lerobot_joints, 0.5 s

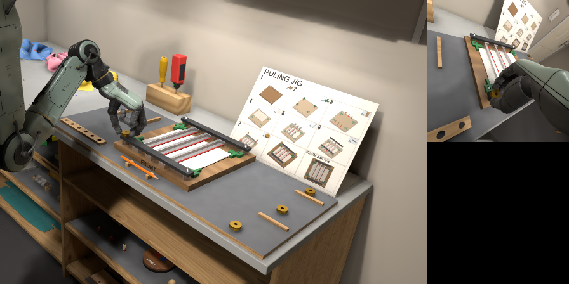R joints -19 -5 132 -33 -106 49, 461 24 839, 0 2 -100, 70 -72 -1, 21, tips 19 36 148, 31 76 150, 8 76 150, -13 50 69. Torso joints 591. Base. Camera -349 -937 1406, 72 55 -42, 65 -75 12
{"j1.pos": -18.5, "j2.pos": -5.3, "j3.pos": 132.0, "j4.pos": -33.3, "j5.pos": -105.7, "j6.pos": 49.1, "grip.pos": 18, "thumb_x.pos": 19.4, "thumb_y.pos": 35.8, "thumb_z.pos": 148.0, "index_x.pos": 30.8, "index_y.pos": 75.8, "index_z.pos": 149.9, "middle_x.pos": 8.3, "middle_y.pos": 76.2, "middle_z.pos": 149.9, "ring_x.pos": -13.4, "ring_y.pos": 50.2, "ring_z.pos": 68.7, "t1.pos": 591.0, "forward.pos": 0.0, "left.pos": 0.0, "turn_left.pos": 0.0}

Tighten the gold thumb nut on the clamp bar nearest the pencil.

{"j1.pos": -19.7, "j2.pos": -3.5, "j3.pos": 130.5, "j4.pos": -36.1, "j5.pos": -109.5, "j6.pos": 53.6, "grip.pos": 6, "thumb_x.pos": 20.2, "thumb_y.pos": 46.1, "thumb_z.pos": 145.8, "index_x.pos": 29.8, "index_y.pos": 70.6, "index_z.pos": 148.8, "middle_x.pos": 8.3, "middle_y.pos": 70.1, "middle_z.pos": 147.6, "ring_x.pos": -13.4, "ring_y.pos": 52.2, "ring_z.pos": 67.7, "t1.pos": 591.1, "forward.pos": 0.2, "left.pos": 0.0, "turn_left.pos": 0.0}
